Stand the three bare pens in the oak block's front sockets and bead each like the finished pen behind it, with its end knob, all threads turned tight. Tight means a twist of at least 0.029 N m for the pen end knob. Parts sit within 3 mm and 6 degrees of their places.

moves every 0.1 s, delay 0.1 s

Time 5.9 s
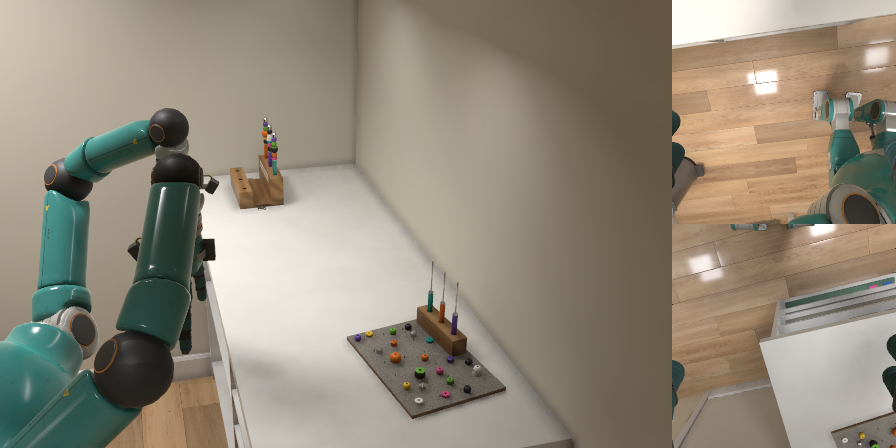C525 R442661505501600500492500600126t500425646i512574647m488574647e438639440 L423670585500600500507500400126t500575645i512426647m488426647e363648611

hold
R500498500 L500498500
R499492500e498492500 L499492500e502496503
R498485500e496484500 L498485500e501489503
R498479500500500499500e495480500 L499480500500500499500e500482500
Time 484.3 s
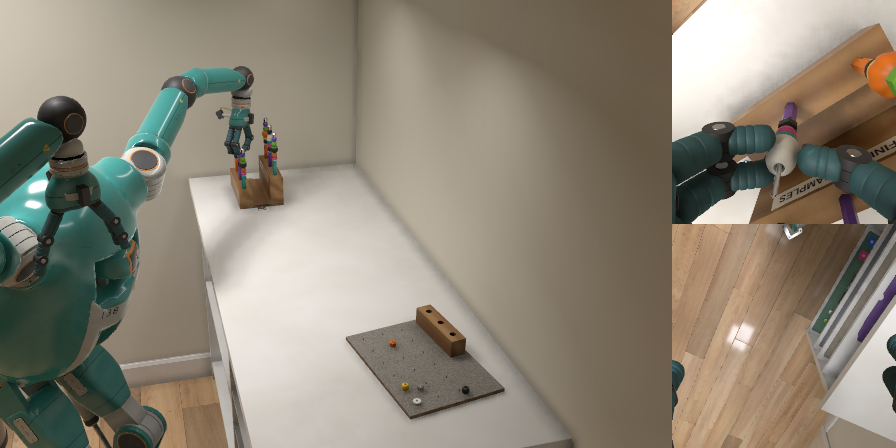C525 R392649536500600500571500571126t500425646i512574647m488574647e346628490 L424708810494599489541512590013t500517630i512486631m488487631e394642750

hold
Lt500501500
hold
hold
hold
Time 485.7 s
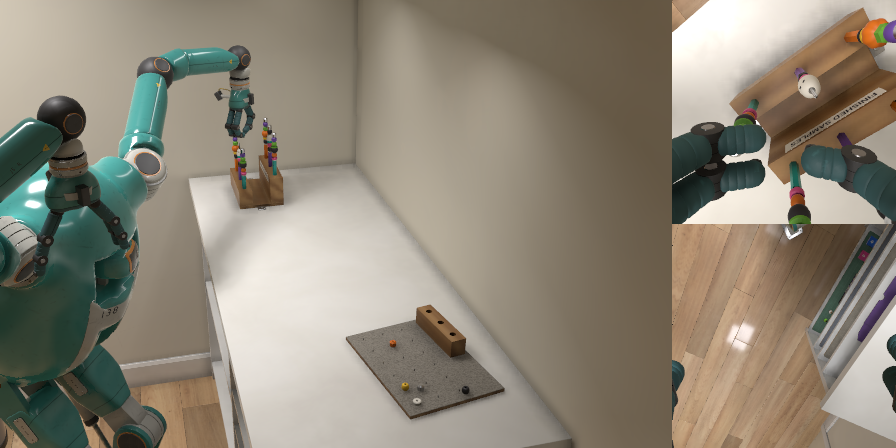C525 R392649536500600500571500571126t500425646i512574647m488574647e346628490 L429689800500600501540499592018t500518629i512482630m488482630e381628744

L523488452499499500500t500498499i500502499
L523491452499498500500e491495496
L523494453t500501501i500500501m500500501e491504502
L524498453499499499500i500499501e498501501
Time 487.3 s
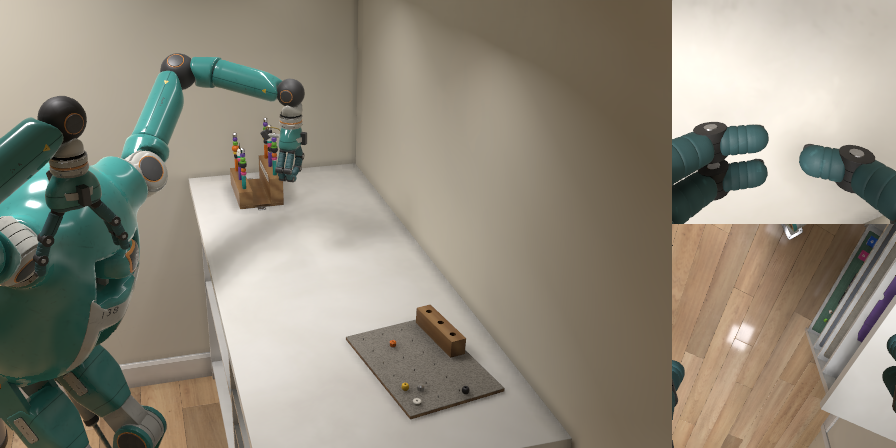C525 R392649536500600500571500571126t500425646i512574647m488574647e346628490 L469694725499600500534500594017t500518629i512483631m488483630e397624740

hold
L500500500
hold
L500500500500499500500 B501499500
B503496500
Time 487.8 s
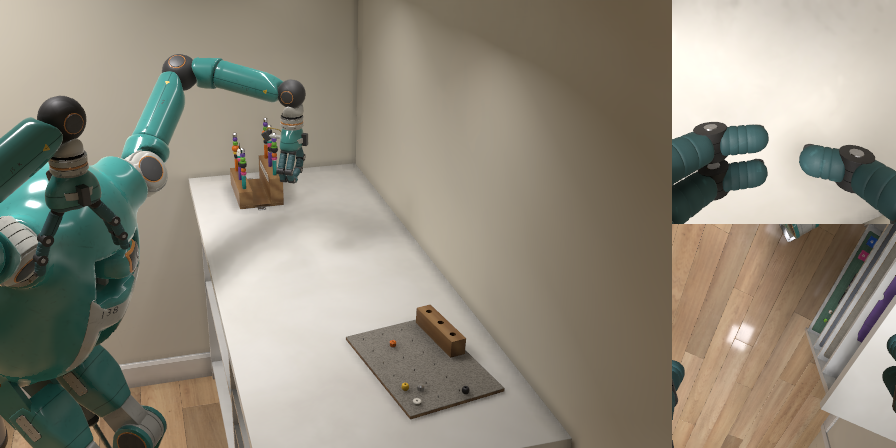C525 R392649536500600500571500571126t500425646i512574647m488574647e346628490 L470694724500600500534500594017t500518629i512483631m488483630e398625740

B507492500
B511488500
B515484500
B518480499
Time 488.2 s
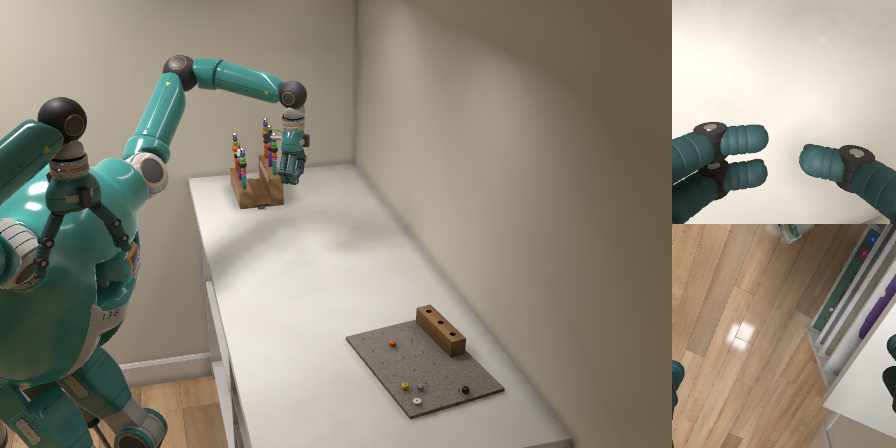C525 R393649532500600500571500571126t500425646i512574647m488574647e348628486 L471694721500600500533500594017t500518629i512483631m488483630e400625737

B520476499
B523473500
B526470500
B528468499
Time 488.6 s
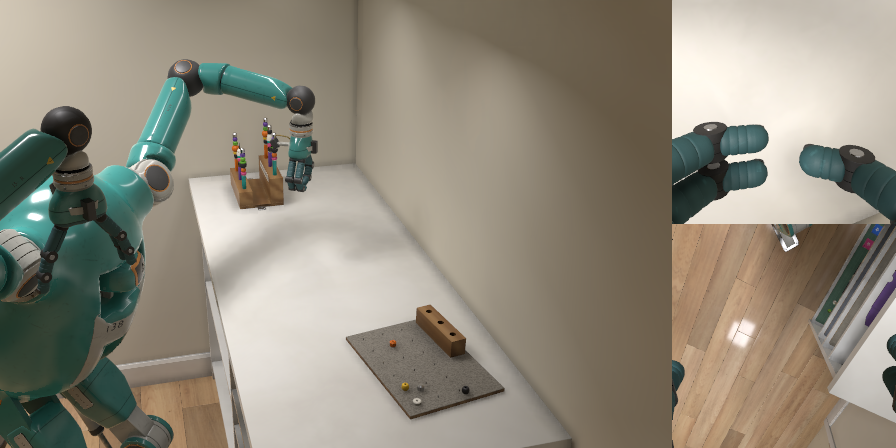C525 R399649520500600500571500571126t500425646i512574647m488574647e353628474 L477694708500600500533500594017t500518629i512483631m488483630e405625724

B530466499
B531464499
B532463500
B533463500
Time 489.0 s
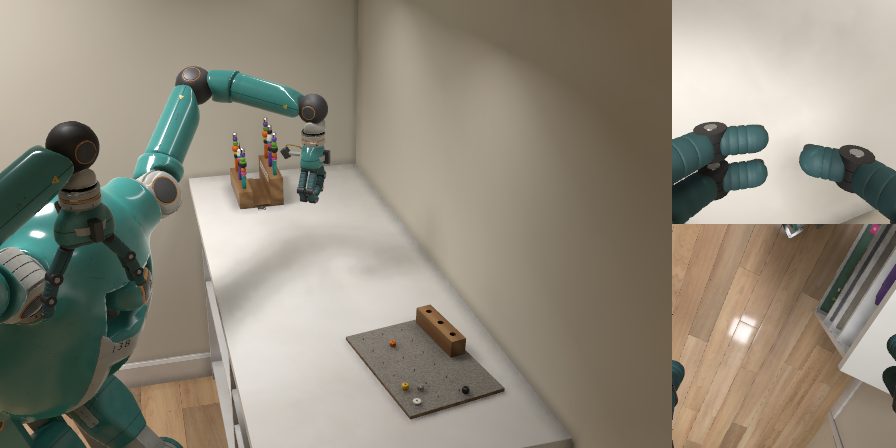C525 R407649502500600500571500571126t500425646i512574647m488574647e361628456 L485694690500600500533500594017t500518629i512483631m488483630e414625706

B533462499
B532462499
B532463499
B531465499
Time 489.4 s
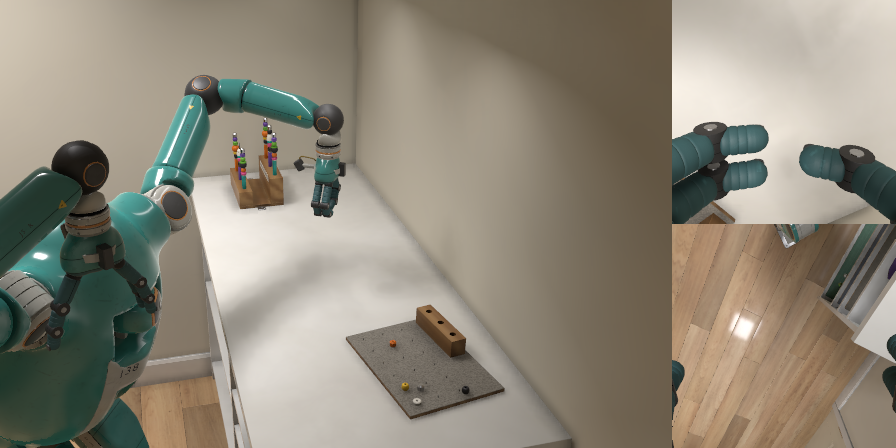C525 R416649481500600500571500570126t500425646i512574647m488574647e370628436 L495694669500600500533500594017t500518629i512483631m488483630e423625686

B529467499
B527469500
B526471500
B523473500
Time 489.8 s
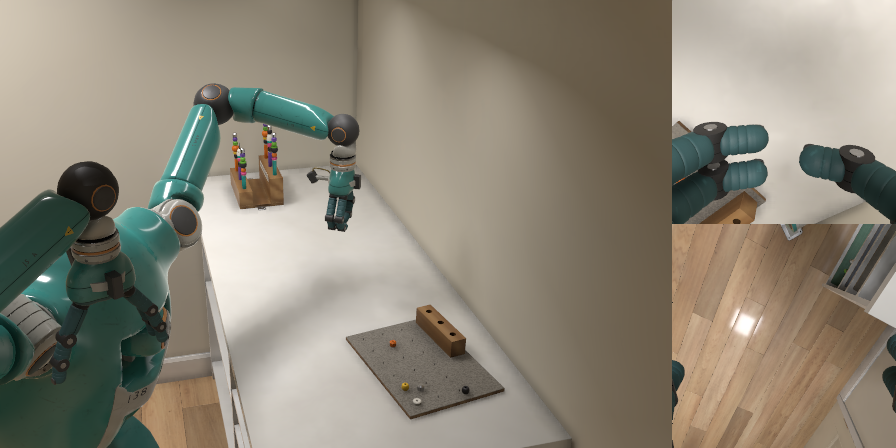C525 R424649463500600500571500570126t500425646i512574647m488574647e377628418 L503694651500600500534500594017t500518629i512483631m488483630e431625668

B520477499
B517480499
B514484500
B510489500
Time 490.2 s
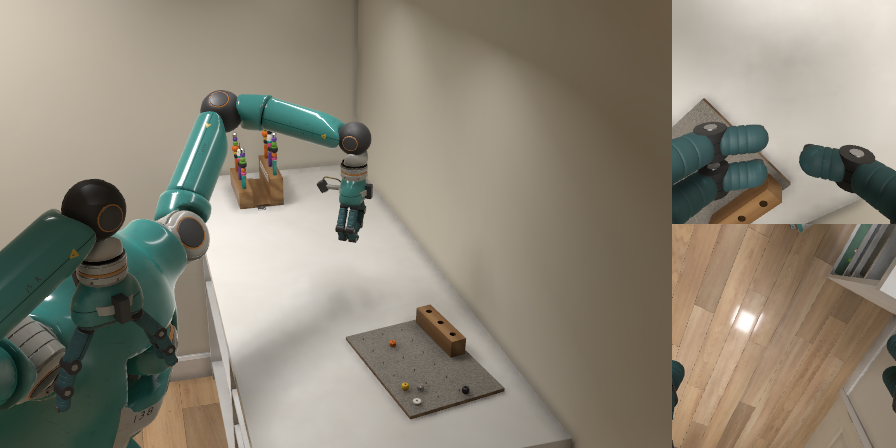C525 R429649450500600500571500570126t500425646i512574647m488574647e383628405 L509694638500600500534500594017t500518629i512483631m488483630e437625655

B506493500
B503497500
hold
hold
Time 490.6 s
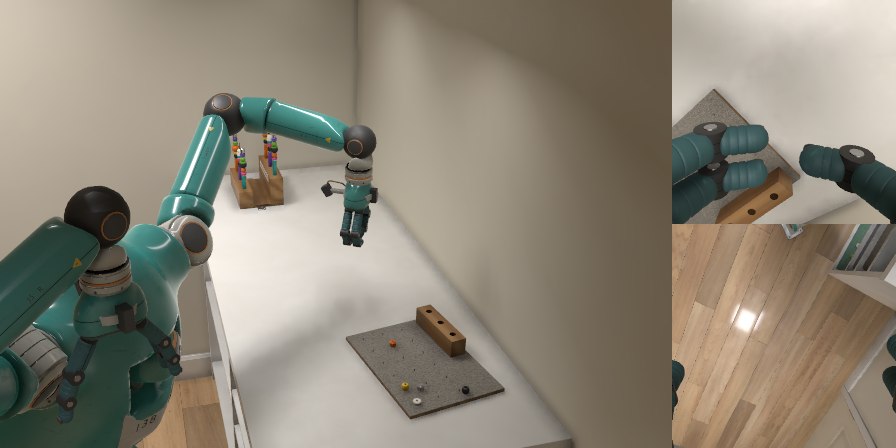C525 R431649446500600500571500570126t500425646i512574647m488574647e385628401 L510694633500600500534500594017t500518629i512483631m488483630e439625651

hold
hold
L506504491500499500500
L513508481
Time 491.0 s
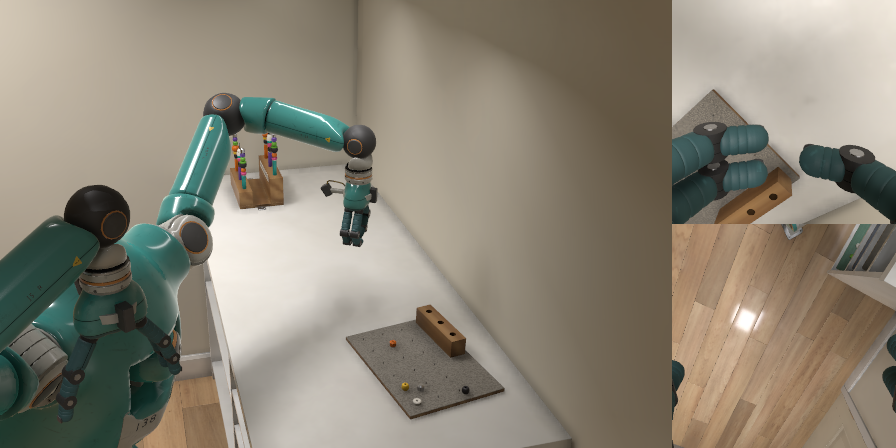C525 R431649446500600500571500570126t500425646i512574647m488574647e385628401 L510694634500600500534500594017t500518629i512483631m488483630e439625651

L520513471500498500500
L525516464500497500500
L528518460500497500500
L528519459499497500500e554572500
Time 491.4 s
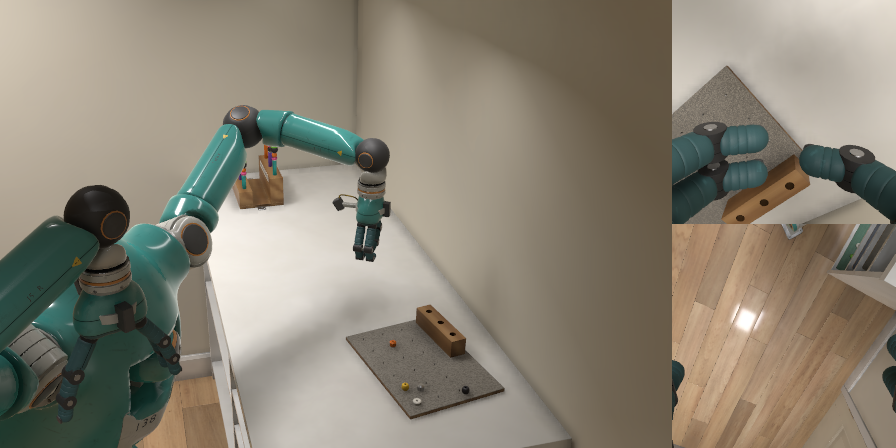C525 R431649446500600500571500570126t500425646i512574647m488574647e385628401 L519699622500600501531500595017t500518629i512483631m488483630e451635653

L529520458499497500500e554569487
L530519456500497500500
L529519455500497500500
L529518455500498500500e538523465
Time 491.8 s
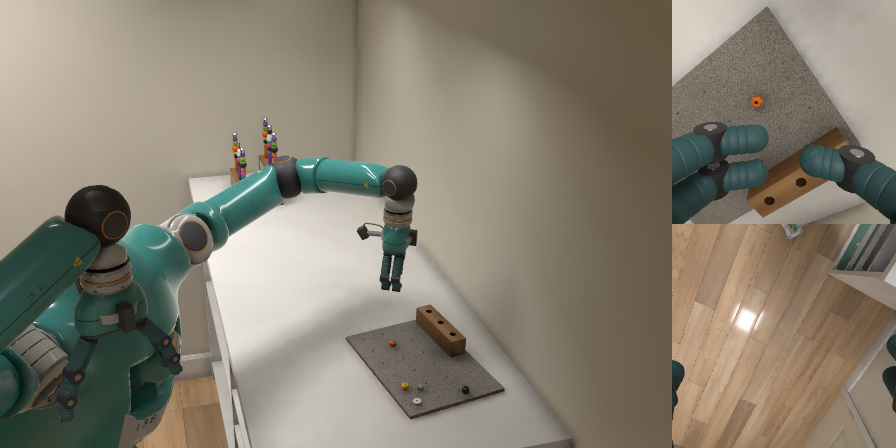C525 R431649446500600500571500570126t500425646i512574647m488574647e385628401 L532707604500600500527500596017t500518629i512483631m488483630e474663648

L529519457500498500500e534517462
L529518457500497500500e531516460
L529519456500497500500e528516457
L529519457500498499500
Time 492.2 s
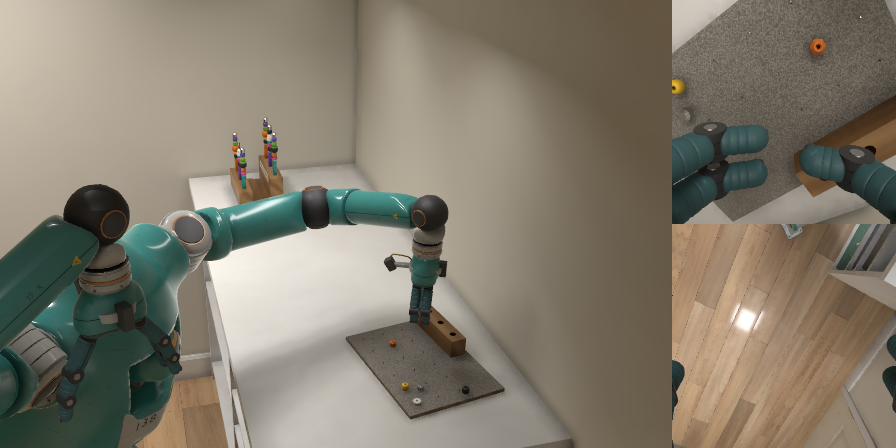C525 R431649446500600500571500570126t500425646i512574647m488574647e385628401 L545714584499600500523500597017t500518629i512483631m488483630e490673631

L529518457500498499500
L527520459500497500500
L524523464
L519527472500498499500
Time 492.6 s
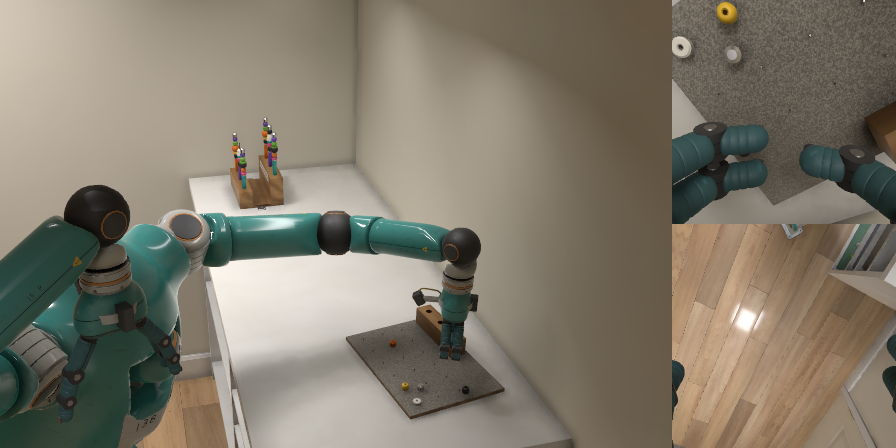C525 R431649446500600500571500570126t500425646i512574647m488574647e385628401 L558723566499600500519500598017t500518629i512483631m488483630e500678610

L511526484
L504521494
L501511499
hold
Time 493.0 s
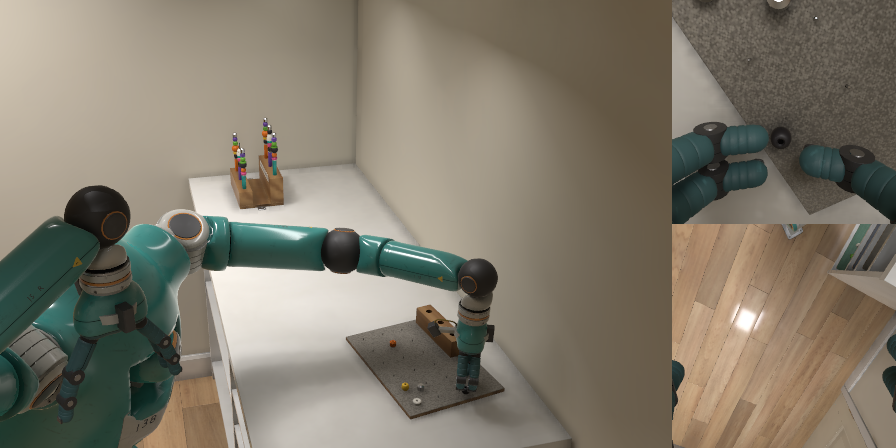C525 R431649446500600500571500570126t500425646i512574647m488574647e385628401 L563733558499600501517500598017t500518629i512483631m488483630e502681599

L500500500
hold
L500501501
L501506501
L502511500
